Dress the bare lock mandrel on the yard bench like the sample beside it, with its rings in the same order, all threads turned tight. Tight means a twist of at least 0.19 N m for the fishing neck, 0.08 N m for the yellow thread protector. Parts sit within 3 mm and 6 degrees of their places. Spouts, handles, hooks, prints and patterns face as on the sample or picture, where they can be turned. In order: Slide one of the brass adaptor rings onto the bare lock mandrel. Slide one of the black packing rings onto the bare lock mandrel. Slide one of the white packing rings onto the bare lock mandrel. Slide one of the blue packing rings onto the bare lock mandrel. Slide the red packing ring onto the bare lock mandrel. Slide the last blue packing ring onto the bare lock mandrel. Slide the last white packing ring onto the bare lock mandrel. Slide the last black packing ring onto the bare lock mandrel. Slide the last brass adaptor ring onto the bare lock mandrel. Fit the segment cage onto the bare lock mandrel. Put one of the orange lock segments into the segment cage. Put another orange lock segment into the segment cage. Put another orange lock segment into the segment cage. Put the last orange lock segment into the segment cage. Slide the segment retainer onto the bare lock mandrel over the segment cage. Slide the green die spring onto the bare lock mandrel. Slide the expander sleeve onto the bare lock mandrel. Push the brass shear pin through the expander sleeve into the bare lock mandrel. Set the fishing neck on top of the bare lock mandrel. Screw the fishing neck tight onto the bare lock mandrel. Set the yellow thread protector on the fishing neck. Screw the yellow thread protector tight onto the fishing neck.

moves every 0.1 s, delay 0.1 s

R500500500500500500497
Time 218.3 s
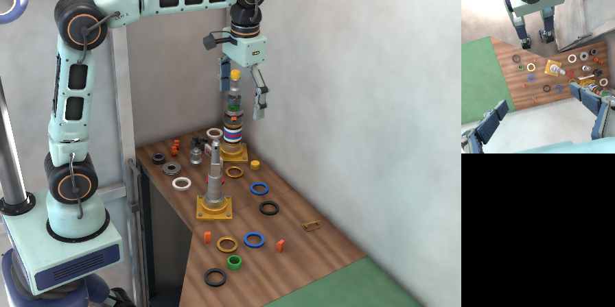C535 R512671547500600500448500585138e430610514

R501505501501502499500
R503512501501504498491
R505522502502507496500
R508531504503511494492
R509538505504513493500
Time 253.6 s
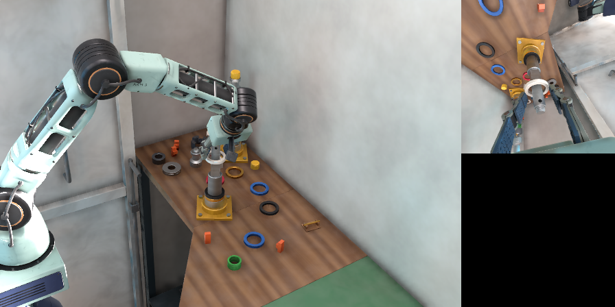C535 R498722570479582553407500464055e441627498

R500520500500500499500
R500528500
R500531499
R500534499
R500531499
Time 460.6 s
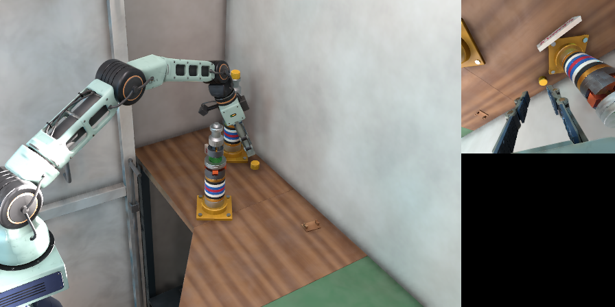C535 R522749618539592506483501599045e442663549

R512509508
hold
R502501500501500500500
hold
hold
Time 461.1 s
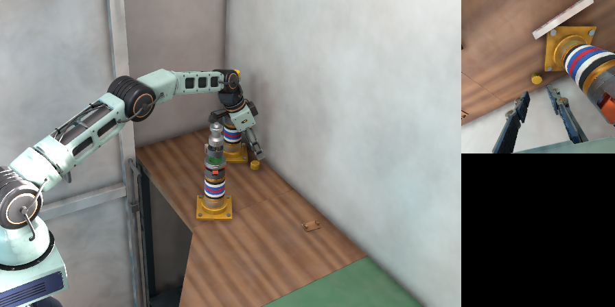C535 R530755623540591511473500596045e446672550

hold
R500506501
R500514502
R500520502500500499500
R500521502500500499494
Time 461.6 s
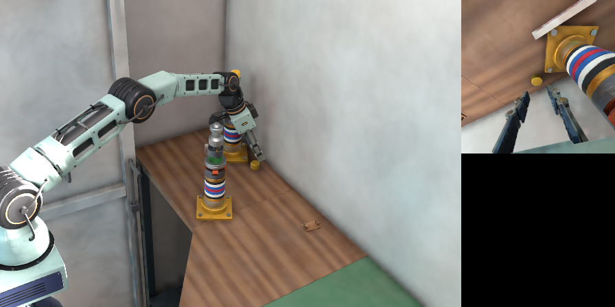C535 R530758623540591511473500596045e446674551

R499518501
R500512500
R500506499
hold
hold
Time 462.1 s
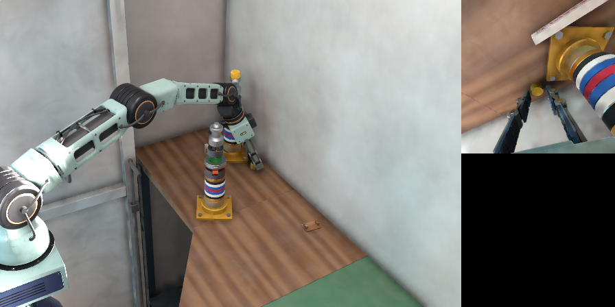C535 R530766624541591511473500596039e446678552

R500500500500500500477
hold
hold
hold
hold
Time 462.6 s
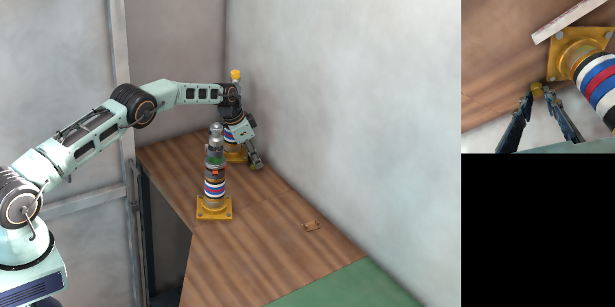C535 R530766624541591511473500596028e446678552

hold
hold
hold
R500491499
R498481497
R494469490
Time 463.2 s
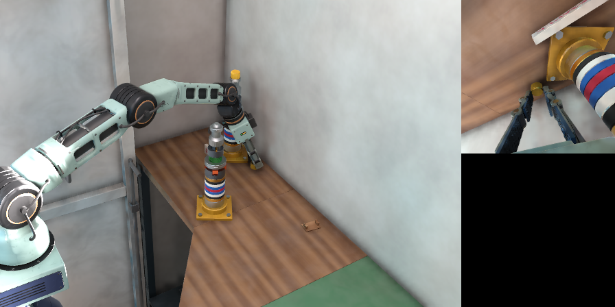C535 R530765624541591511473500596027e446677552

R491462484500501500500
R489457479
R486458477
R485459475499501501500
R485459473499502501500
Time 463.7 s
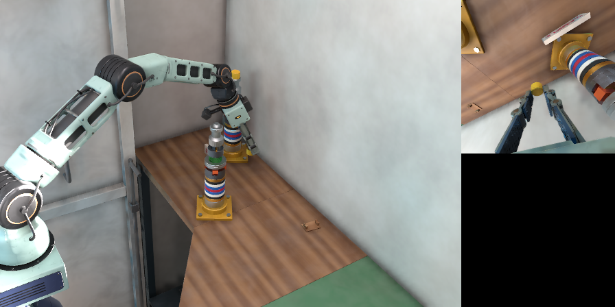C535 R524745615541590512473500596027e440654544

R485460472
R485461473
R485460473499502500500
R484460473
R484460473499501501500
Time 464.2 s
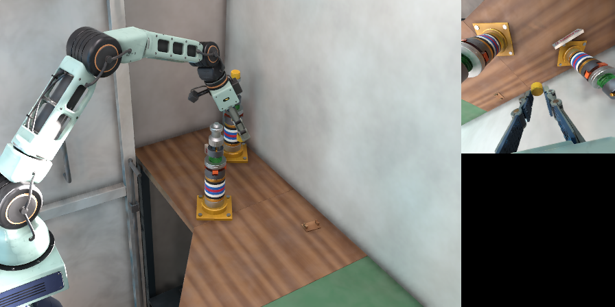C535 R516723600542590511476500597027e430632531

R485460473499501501500
R485460473
R485461473500502500500
R485461473
R484462472499502501500
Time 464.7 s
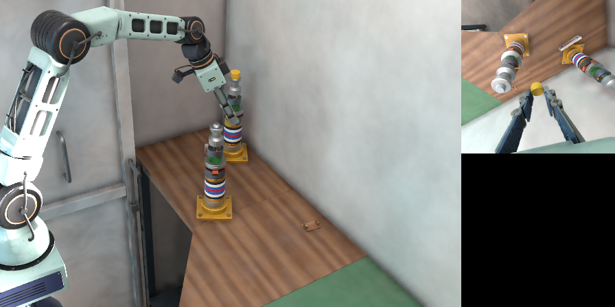C535 R506700585542590510478499598027e417619517

R484465471
R485472473
R489489481499501500500
R494504489499502500500
R498507496
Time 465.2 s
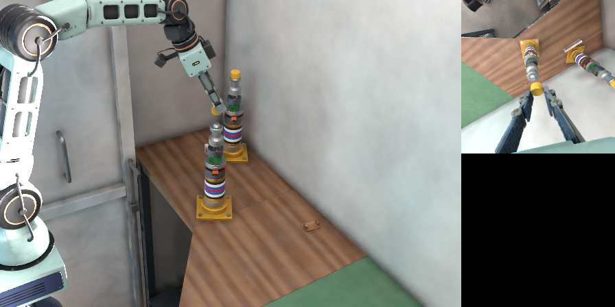C535 R497685571542590509480500598027e406612504

hold
hold
hold
hold
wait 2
R503507501500500501500
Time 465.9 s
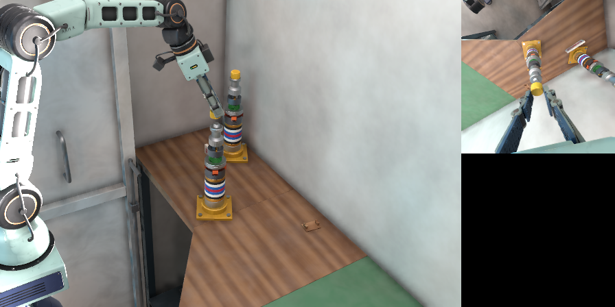C535 R497686570542591508481500598027e406612504

R504513501
R504514501
R501511500
R500508500
R500506500
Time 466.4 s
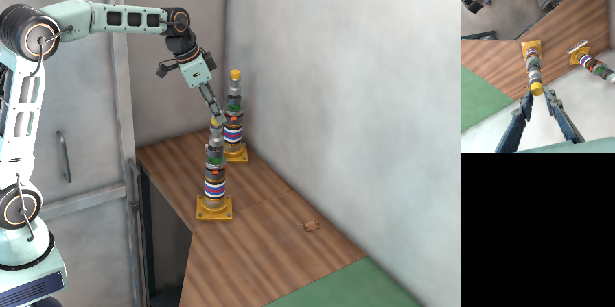C535 R498692571540591507481501598028e408612505

hold
hold
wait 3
R501501501
hold
hold
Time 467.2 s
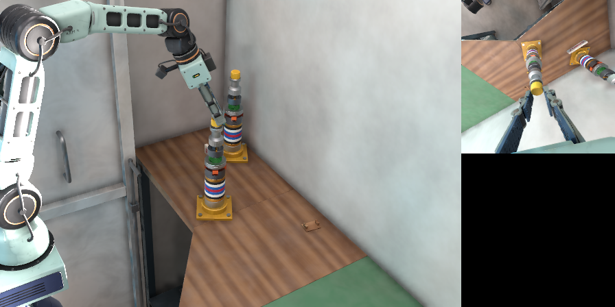C535 R498692571541591508481500598027e408612505

hold
R500500500
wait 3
R500500500500500500511
hold
hold
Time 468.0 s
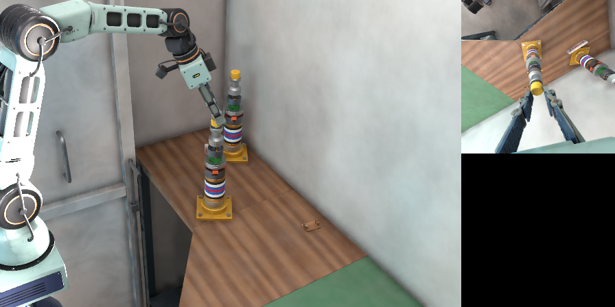C535 R498692571541591508481500598028e407612505

hold
R500501500500499501500
R500503501499493504500
R501504501497486508500
R501504500495477513500
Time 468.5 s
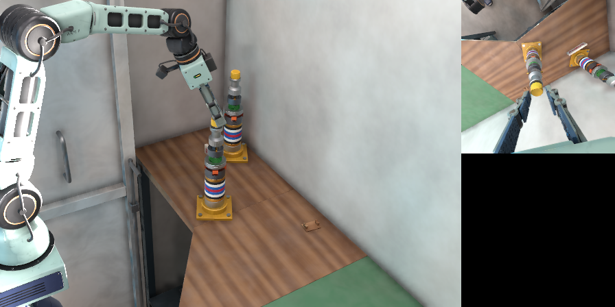C535 R498693571538592509477500597039e408613505

R500503500492470517500
R500502500489467517500
R500502501488464515500
R500501500490462510500
R500501499493460505500
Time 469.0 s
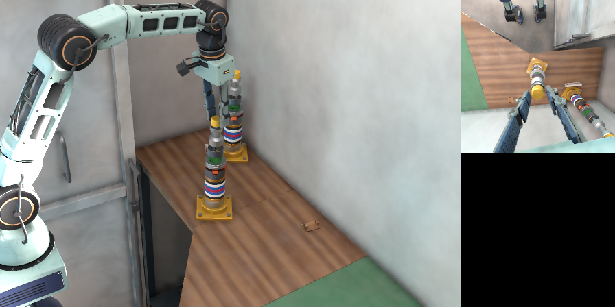C535 R498694571506600505428500570039e426621512

R499500499497458502500
R500500500499458500500
R500500500500458500500
R500500500500458500500
R500500500500458500500
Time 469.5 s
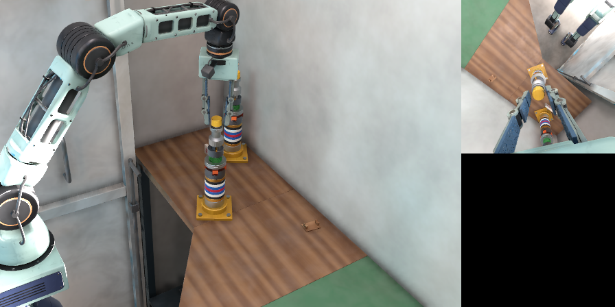C535 R498694571499600500400499499039e432624513

R500500500500458500500
R500500500500458500500
R500500500500458500500
R500500500500457500500
R500500500500457500500
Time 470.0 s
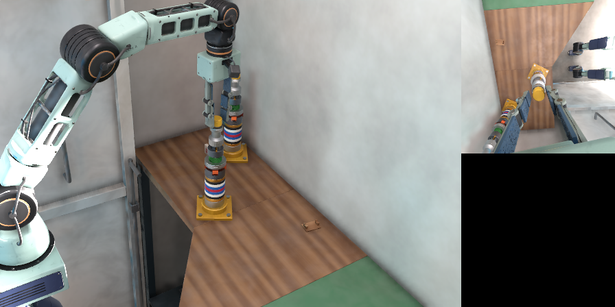C535 R498694571500600499432499427039e434625511

R500500500500458500500
R500500500500459501500
R500500500500459501500
R500501500500459500500
R500500500500460500500
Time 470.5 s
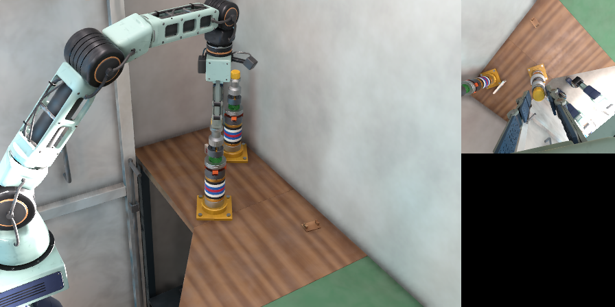C535 R498694571500600499506499400039e437626508

R500500500501464500500
R500500500501473500500
R500500500500483500500
R500500501500491500500
hold
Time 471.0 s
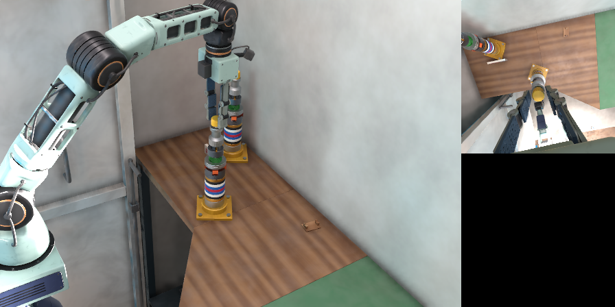C535 R498694571500600500559500419039e439626506

hold
hold
hold
R500500499500501500496
R499500498500500500484
hold
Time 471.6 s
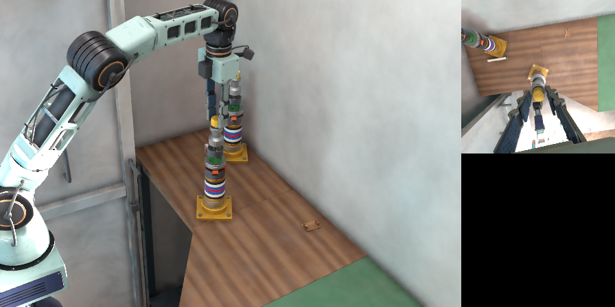C535 R498694571500600500561500421036e439626505

hold
hold
R500499499499503501500
R500500499499516501500
R500500499500531500500
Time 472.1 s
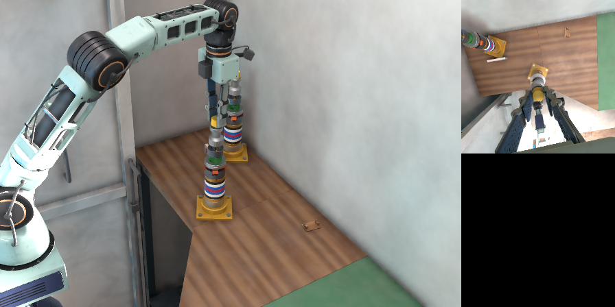C535 R498694570500600499557500418028e439626506

R500500499500543499500
R500500499500550500500
R500500499500553500500
R500500500499554500500
R500500500499553500500
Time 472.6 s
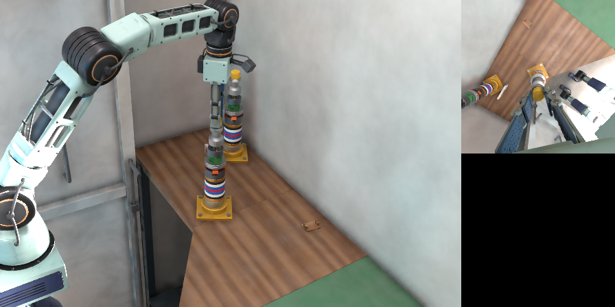C535 R498695570500600500473500404028e436625508

R500500500500554500500
R500500500500553500500
R500500500499553500500
R500500500499554500500
R500500500500554500500
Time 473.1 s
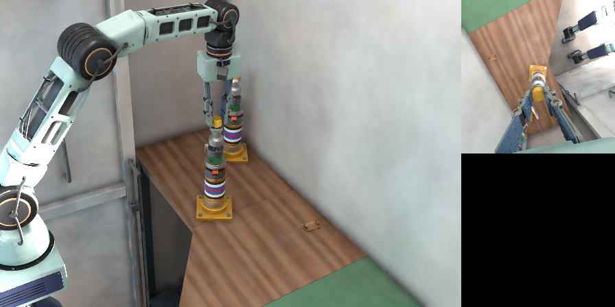C535 R498695570499600500407500463028e433624511

R500500500500553500500
R500500500499553500500
R500500500499554500500
R500500500500553500500
R500500500500553499500
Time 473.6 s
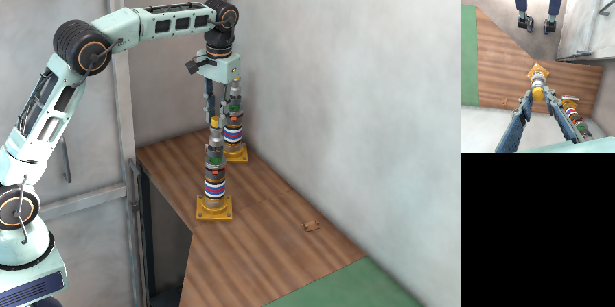C535 R498695570500600500426499567028e430624515

R501500500500554499500
R501500499500553500500
R501500499499553500500
R501500499499553500500
R501500499499554499500
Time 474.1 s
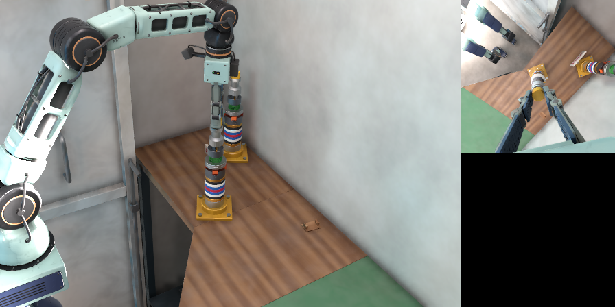C535 R497695571500600500519500598028e427624518

R501500499499554499500
R501500499499553499500
R501500499499553500500
R501500499500554500500
R501500499499554500500
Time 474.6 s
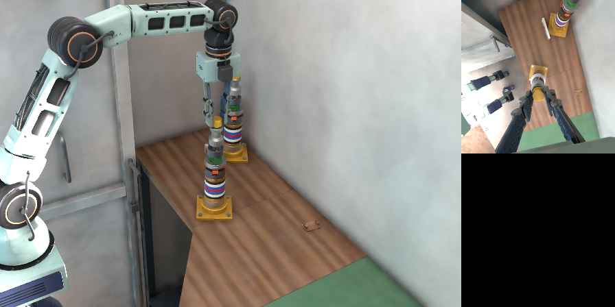C535 R498695571500600500594500535028e424624522

R501500499499553500500
R500500498499553499500
R500500498499552499500
R500500498499547500500
R500500498499538500500
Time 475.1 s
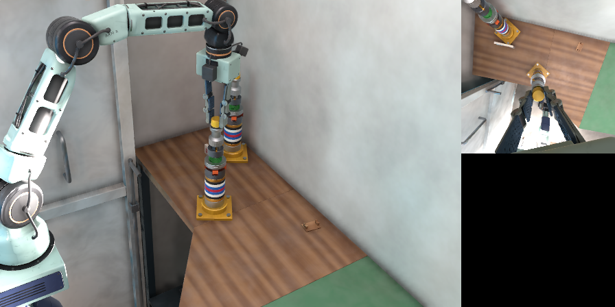C535 R498695571500600500581500441028e422625526

R500500499499522500500
R500500499499508500500
hold
hold
R500500498500500500510
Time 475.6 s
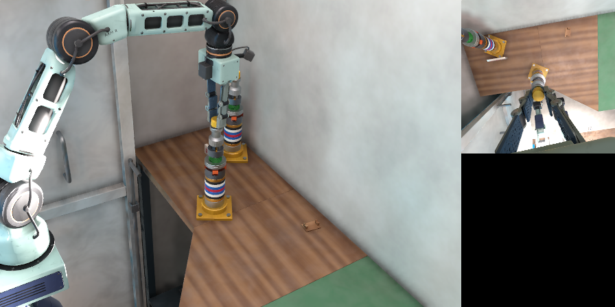C535 R498695571500600500561500421028e421625527

hold
hold
R500500501
R500500501500497500500
R500500500500484500500
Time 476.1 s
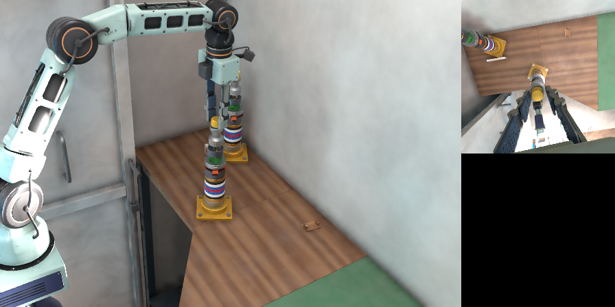C535 R498695570500600500561500421038e421625527

R500500500500468500500
R500500500500457500500
R500500501500450500500
R500500500500447500500
R500500500500447500500
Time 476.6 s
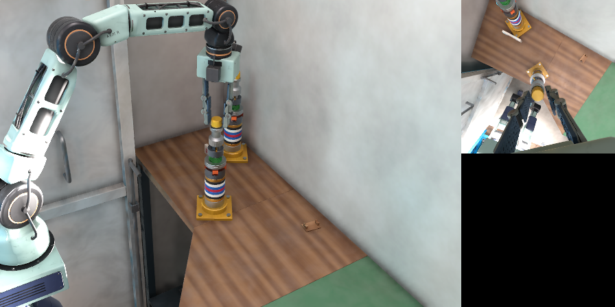C535 R498695570500600500598500481038e423625525

R499500500500446500500
R500500500500446501500
R500500500500446501500
R500500501500447500500
R500500500501447500500
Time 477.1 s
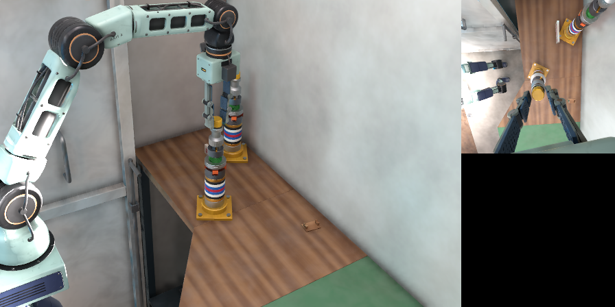C535 R498695570500600500568500574038e425624521

R500500500500446501500
R500500500500446501500
R500500501500446500500
R500499500501447500500
R500500499500447500500
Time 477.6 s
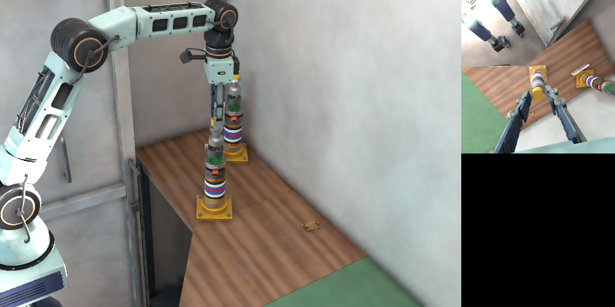C535 R498695570500600500472500596038e428624517

R500500500500447500500
R500500500500447500500
R500500500500446500500
R500500500500446501500
R500500500500447501500
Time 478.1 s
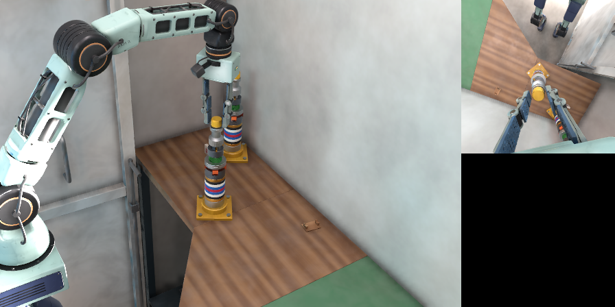C535 R498695570500600501404500527038e430623514

R500501500500447500500
R500500500500446500500
R500500500500447500500
R500500500500447500500
R499500500500446500500
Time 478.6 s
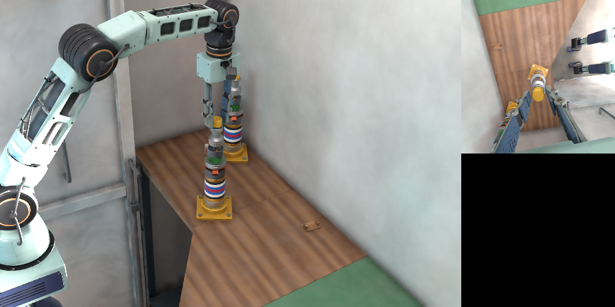C535 R498695570500600500426500432038e433624511

R500500500500446500500
R500500500500447500500
R500500500500447501500
R500500500500448501500
R501500500501453500500
